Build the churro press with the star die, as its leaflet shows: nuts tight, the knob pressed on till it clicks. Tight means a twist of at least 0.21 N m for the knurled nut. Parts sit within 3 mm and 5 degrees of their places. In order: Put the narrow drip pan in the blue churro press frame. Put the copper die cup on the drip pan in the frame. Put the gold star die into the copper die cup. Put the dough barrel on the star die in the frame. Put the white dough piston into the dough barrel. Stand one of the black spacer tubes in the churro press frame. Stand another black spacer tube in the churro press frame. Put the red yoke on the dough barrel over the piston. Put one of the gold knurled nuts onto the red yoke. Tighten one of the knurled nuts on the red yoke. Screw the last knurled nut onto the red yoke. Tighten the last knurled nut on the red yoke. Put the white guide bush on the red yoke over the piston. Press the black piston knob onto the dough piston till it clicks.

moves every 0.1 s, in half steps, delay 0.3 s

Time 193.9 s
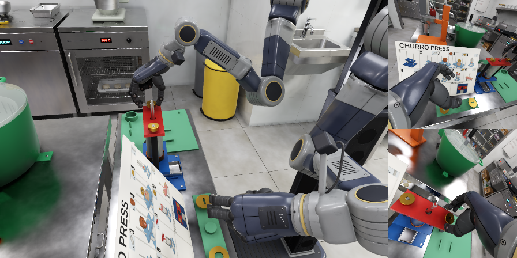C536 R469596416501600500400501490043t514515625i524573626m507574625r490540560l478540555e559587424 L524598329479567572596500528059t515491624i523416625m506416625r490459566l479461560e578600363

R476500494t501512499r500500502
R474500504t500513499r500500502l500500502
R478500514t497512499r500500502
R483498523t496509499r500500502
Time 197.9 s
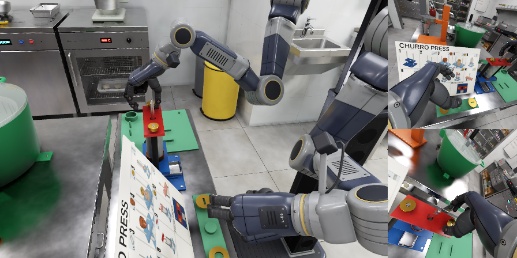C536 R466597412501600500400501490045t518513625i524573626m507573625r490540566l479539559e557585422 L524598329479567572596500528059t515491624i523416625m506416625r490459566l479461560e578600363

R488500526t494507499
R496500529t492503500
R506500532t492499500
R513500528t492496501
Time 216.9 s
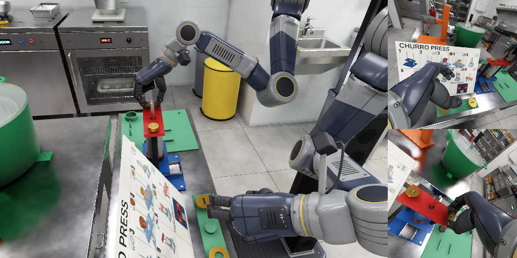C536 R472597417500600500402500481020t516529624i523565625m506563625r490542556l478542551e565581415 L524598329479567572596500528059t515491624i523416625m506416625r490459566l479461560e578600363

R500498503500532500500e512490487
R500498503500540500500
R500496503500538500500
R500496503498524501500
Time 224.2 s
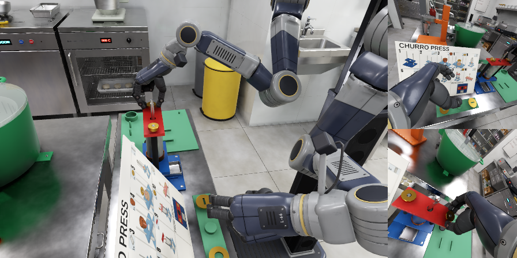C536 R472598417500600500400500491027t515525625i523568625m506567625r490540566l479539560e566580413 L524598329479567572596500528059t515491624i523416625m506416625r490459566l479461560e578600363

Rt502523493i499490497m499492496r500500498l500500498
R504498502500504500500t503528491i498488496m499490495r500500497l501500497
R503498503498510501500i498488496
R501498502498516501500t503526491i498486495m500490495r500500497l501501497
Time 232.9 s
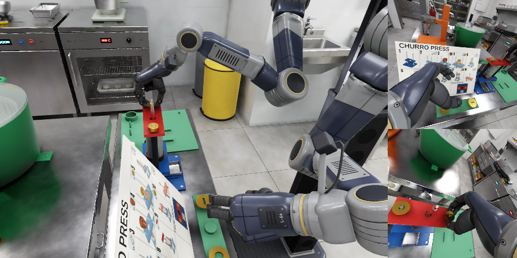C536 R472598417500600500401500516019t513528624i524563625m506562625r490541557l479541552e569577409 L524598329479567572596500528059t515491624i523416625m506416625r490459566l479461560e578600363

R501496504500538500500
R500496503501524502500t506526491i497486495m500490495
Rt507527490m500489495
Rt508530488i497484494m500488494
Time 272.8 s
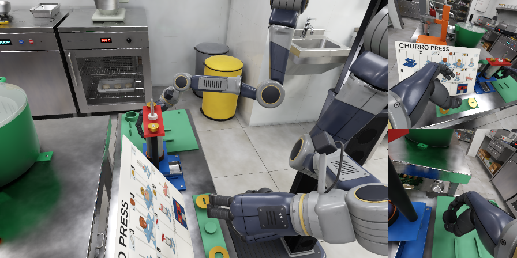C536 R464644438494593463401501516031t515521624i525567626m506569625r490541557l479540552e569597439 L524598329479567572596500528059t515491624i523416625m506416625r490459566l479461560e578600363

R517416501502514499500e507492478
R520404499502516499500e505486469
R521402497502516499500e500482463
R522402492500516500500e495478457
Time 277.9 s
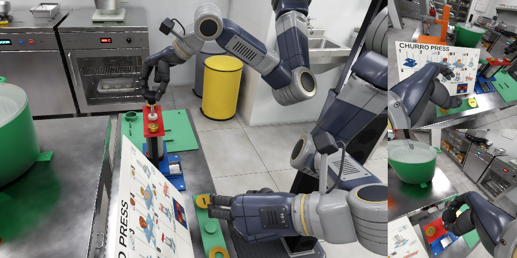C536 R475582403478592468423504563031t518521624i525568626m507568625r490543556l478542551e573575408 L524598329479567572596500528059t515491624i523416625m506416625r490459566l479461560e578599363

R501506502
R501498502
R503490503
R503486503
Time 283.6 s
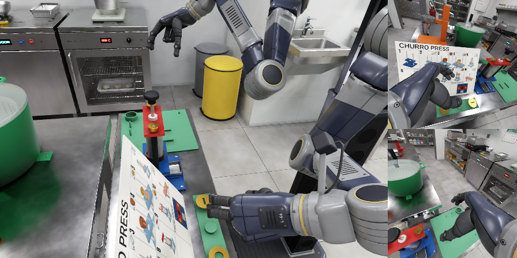C536 R479565447472587459418500557090t515494624i524599625m506599625r490540566l478539559e553572410 L524598329479567572596500528059t515491624i523416625m506416625r490459566l479461560e578600363

done
